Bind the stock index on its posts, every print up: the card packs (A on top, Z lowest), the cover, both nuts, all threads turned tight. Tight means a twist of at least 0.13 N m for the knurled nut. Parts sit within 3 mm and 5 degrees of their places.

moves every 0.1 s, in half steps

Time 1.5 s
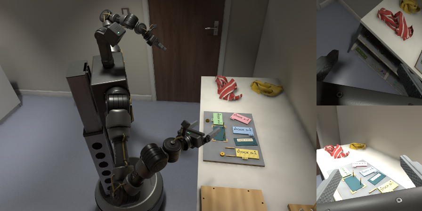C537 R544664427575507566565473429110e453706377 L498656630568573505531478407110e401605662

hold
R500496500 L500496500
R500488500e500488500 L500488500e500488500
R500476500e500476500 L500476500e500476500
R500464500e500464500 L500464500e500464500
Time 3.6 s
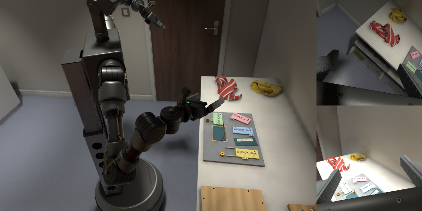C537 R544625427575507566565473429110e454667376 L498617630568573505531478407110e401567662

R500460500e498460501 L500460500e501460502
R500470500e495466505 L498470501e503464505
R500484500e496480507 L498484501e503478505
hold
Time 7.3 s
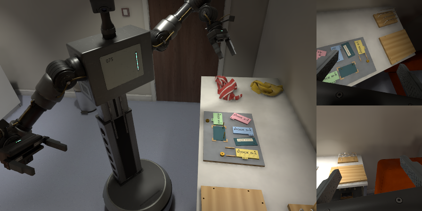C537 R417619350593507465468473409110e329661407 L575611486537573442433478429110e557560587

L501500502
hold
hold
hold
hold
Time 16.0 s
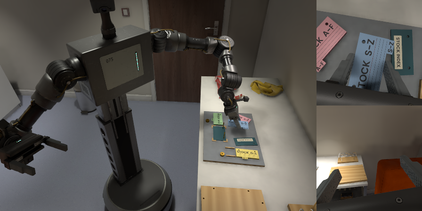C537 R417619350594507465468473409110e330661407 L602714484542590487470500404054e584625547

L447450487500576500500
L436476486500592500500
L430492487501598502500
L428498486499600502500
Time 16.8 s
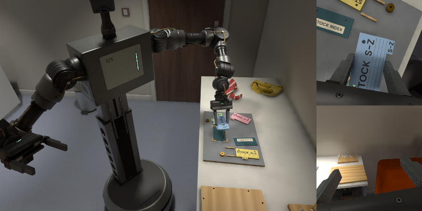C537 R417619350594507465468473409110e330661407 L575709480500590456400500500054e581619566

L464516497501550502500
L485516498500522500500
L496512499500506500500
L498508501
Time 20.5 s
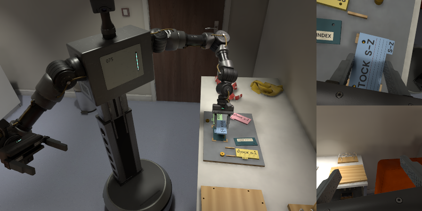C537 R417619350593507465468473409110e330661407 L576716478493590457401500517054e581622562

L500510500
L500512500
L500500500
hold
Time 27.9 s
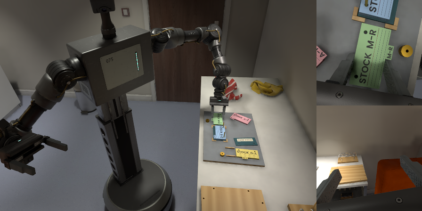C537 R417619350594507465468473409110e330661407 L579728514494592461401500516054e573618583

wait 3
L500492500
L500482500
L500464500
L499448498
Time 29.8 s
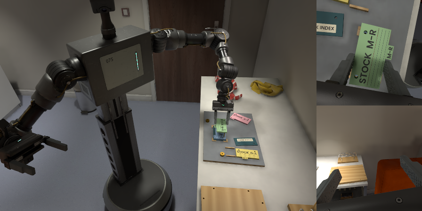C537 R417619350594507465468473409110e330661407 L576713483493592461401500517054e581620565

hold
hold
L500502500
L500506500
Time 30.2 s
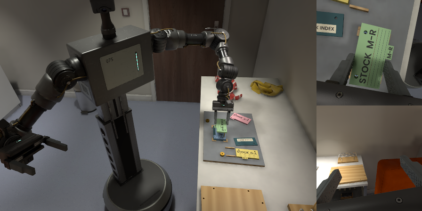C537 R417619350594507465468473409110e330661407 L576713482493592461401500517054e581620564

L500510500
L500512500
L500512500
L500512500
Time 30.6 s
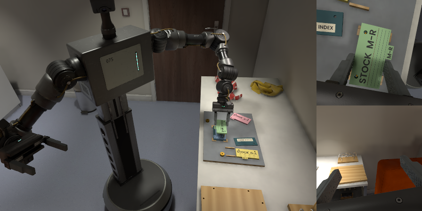C537 R417619350593507465468473409110e330661407 L576715482493592461401500517054e581621564

L500512500
L500512500
L500512500
L500500500
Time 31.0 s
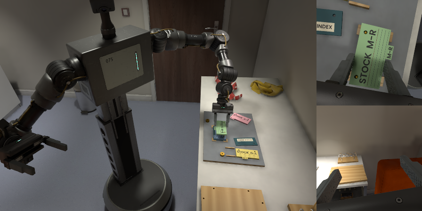C537 R417619350594507465468473409110e330661407 L576717482494592461401501517054e581622563

hold
hold
hold
hold
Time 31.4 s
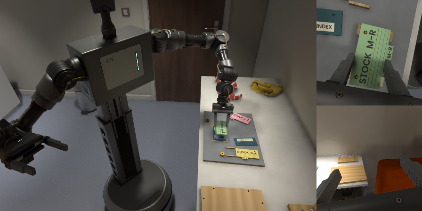C537 R417619350593507465468473409110e330661407 L577717482493592461401500517054e581622563

hold
L500498500498500501500
L501494502495500503500
L501494502495500503500
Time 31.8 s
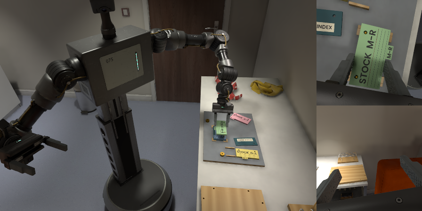C537 R417619350593507465468473409110e330661407 L577716482493591460401500517054e580622564

hold
L498498501498500501500
hold
L500502500
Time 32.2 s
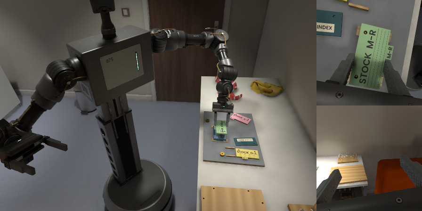C537 R417619350594507465468473409110e330661407 L576716483492591458401499517054e580621565

L500506500
L500510500
L498510501
L500510500
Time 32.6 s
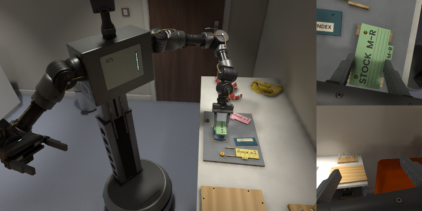C537 R417619350593507465468473409110e330661407 L576718483492591458401499517054e580622565

L500510500
L500512500
L500512500
L500512500
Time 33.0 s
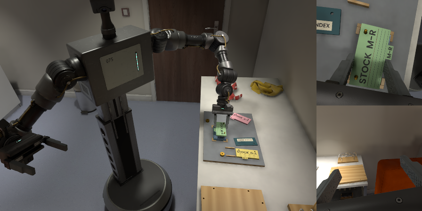C537 R417619350593507465468473409110e330661407 L576720483492591458401499517054e580623564

L500510500
L498510501
L500510500
L500510500
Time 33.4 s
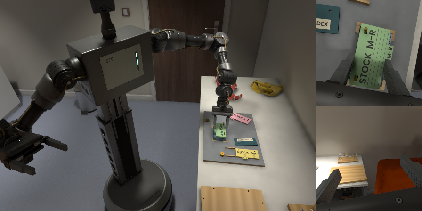C537 R417619350593507465468473409110e330661407 L576722483492591458401499517054e580625564

L500512500
L500510500
hold
hold
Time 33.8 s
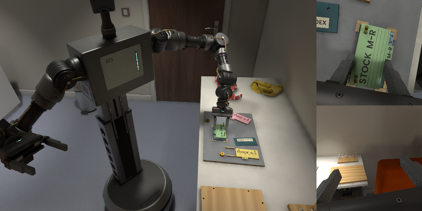C537 R417619350593507465468473409110e330661407 L576724483492591458401499517054e580626563

hold
L498500501500500500510
hold
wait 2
L500496500
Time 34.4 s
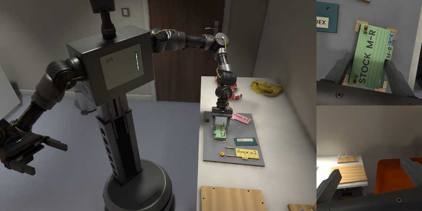C537 R417619350593507465468473409110e330661407 L576724483492591458401499517064e580626563

L500488500
L502474499
L502454499500498500500
L508438490500488500507
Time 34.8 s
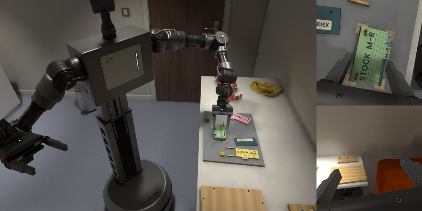C537 R417619350593507465468473409110e330661407 L576719482492591458401499517064e580623565

L522432465500466500500
L540442440500442500500
L555468417500422500500
L564488405498410499500e521516399
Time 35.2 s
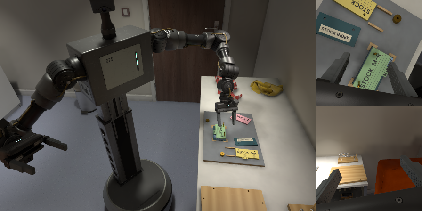C537 R417618351593507465468473409110e330661407 L583708472507590458402499481071e582622559

L565498402498406499500e519518375
L564500406499404498500
L563500409499404496500
L559504412501406496500
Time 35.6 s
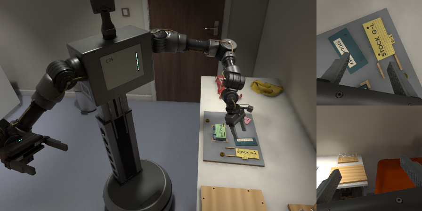C537 R417619350593507465468473409110e329661407 L596708453533590470434499425071e584625531

L555520417501412498500
L544536432501426498500
L527550460501452498500
L510550485501478498500
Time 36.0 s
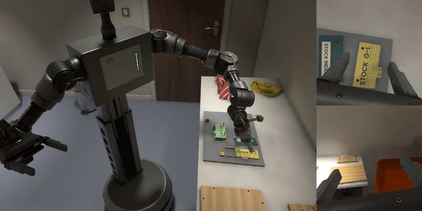C537 R417619350593507465468473409110e329661407 L605714439544589490478500402071e578631504

L504540499
L501522502
L501510502
L500504500500500500500
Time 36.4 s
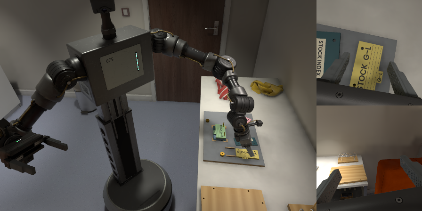C537 R417618351593507465468473409110e329661407 L605719439545589492481500402071e576634502

hold
hold
L501510502
L501520502
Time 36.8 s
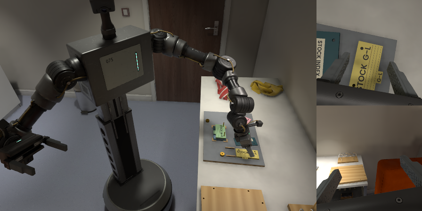C537 R417619350594507465468473409110e329661407 L605720439545589492481500402071e576634502

L499530502
L498534501
L498530501
L500520500
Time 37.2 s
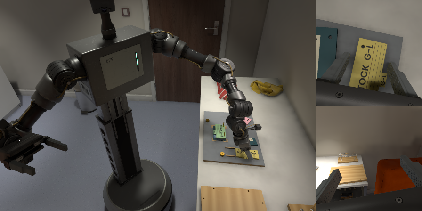C537 R417619350593507465468473409110e329661407 L605726439544589492481500402071e574638501

hold
L500504500
L500500500
L500500500500500500473
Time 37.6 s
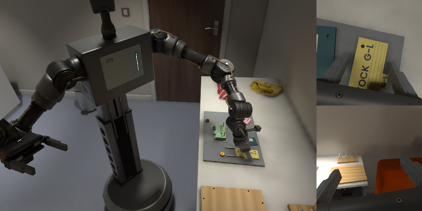C537 R417619350593507465468473409110e329661407 L605727439544589492481500402071e574638501

hold
hold
hold
hold
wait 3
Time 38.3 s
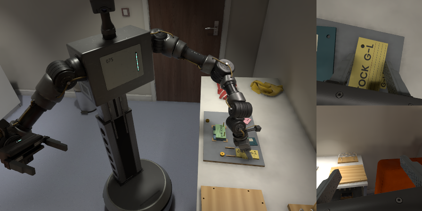C537 R417619350593507465468473409110e329661407 L605727439544589492481500402054e574638501

L500490500
L500476500
L500454500
L497436503500504500500
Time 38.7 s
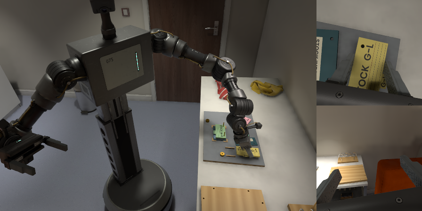C537 R417619350594507465468473409110e329661407 L605721439545589491481500402054e575636502

L483426521500526500500
L468430544500552500500e542452596
L451456565501578502500e543458640
L438482578501594502500e530470660
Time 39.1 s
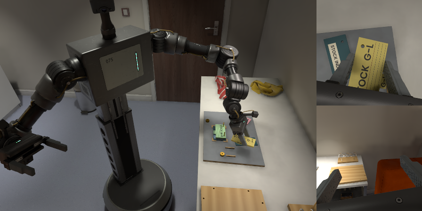C537 R417619350594507465468473409110e330661407 L598710448538589475444501417054e582627519

L431498584499600502500
L429500583499602502500
L427500585498604501500
L427502585498602501500
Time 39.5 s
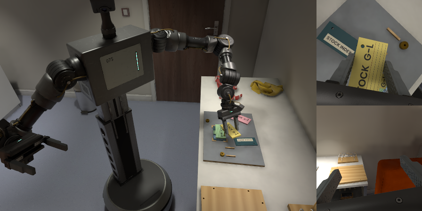C537 R417619350594507465468473409110e330661407 L584710465513589457404501472054e584623549

L436506577498590501500
L447512566499574502500
L467514540501546502500
L486514516501520502500
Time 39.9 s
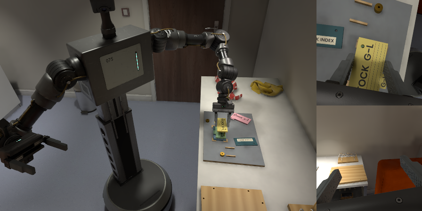C537 R417618351594507465468473409110e330661407 L575712476493589455401500515054e581621563

L497510503
hold
hold
hold
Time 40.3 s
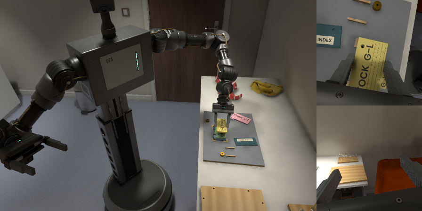C537 R417619350594507465468473409110e330661407 L575713476492589455401499516054e581622563

L500502500
L500506500499500498500
L500510500
L500512500
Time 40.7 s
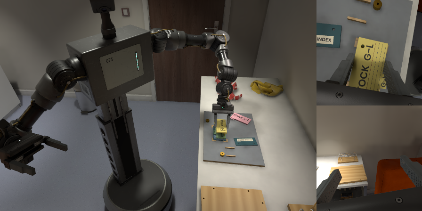C537 R417619350594507465468473409110e330661407 L575714476493589455401500516054e581622562

L500512500
L501512502
L501510502
L500510500
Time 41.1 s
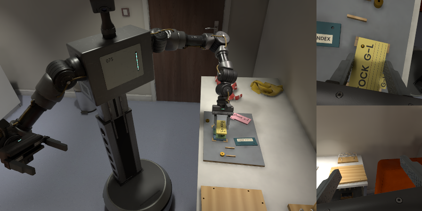C537 R417619350594507465468473409110e330661407 L575716477493589455401500516054e581623562

L500510500
L500500500
hold
hold
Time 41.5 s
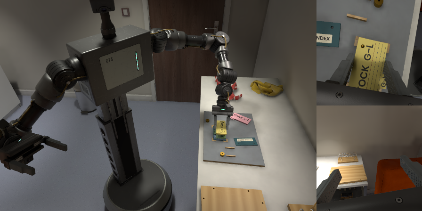C537 R417619350594507465468473409110e330661407 L575717477493589455401500516054e581624562

hold
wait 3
L499498498
L499496498
hold
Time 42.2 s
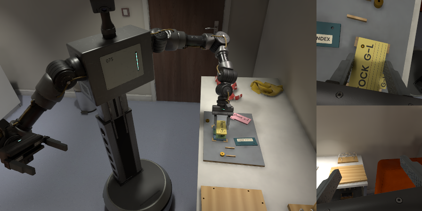C537 R417619350593507465468473409110e330661407 L575716476493589455401500516054e581623562

hold
L500502500
L500506500
L500510500
L500510500
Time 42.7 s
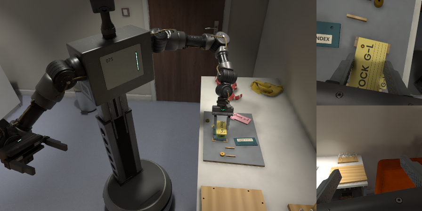C537 R417619350594507465468473409110e330661407 L575717476493589455401500516054e581624561

L500512500
L500512500
L501512502
L501510502
